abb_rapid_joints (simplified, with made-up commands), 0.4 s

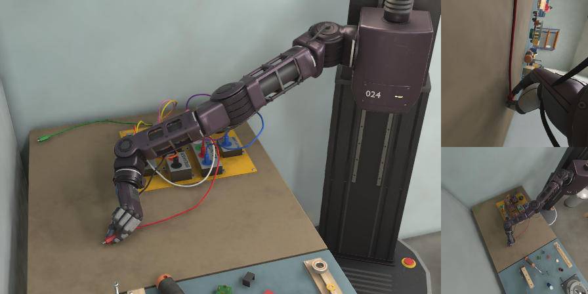R joints 76 34 118 31 -34 -70 -166, 596 -554 6, 68 -40 -61, 54 84 5, 2, tips 12 28 104, 14 48 105, 5 37 55, -8 33 50, -18 33 45. Torso joints 574. Base. Camera 1415 -99 829, -81 -21 -55, -24 97 -1
MoveAbsJ [75.8,33.5,117.7,31.3,-33.7,-70.1,-165.9], v10, fine, tool0;
g_MoveTo 2.1;
Set_thumb [11.9,28.0,104.4];
Set_index [13.6,48.0,105.3];
Set_middle [5.5,37.3,55.2];
Set_ring [-8.2,33.5,50.2];
Set_little [-17.8,33.4,45.1];
Set_torso [573.7];
Set_base [0.0,0.0,0.0];

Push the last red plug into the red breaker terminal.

MoveAbsJ [77.7,32.7,116.5,33.7,-34.2,-71.4,-165.6], v30, fine, tool0;
g_MoveTo 0.0;
Set_thumb [13.9,40.0,100.4];
Set_index [15.4,36.6,101.1];
Set_middle [5.5,38.3,52.7];
Set_ring [-8.2,34.5,47.4];
Set_little [-17.9,34.7,43.5];
